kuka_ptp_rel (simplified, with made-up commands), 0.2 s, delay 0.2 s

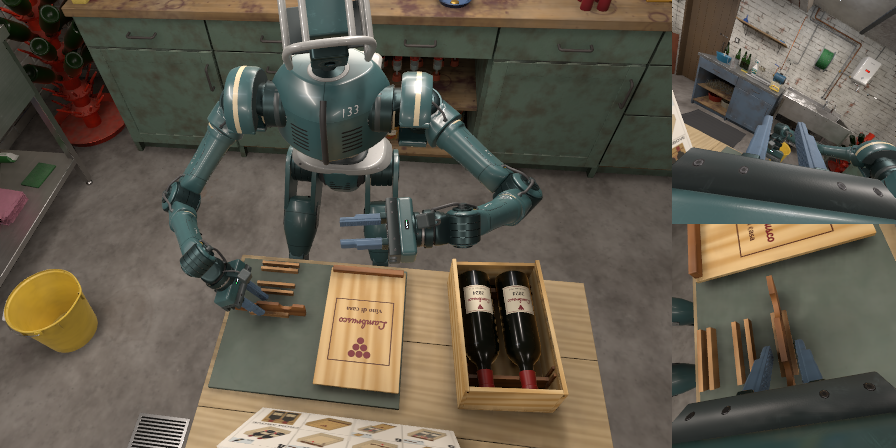R joints 38 34 -33 97 -104 91 -51, 470 -132 49, 0 55 -84, 100 0 0, 32. L joints 70 48 -44 95 -41 52 -35, 505 100 415, 15 -99 0, -96 -14 24, 32. Torso joints 330. Base. Camera 1056 194 1158, -60 -12 -79, -13 99 -5

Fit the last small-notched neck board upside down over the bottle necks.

R: GRIP(0.0)
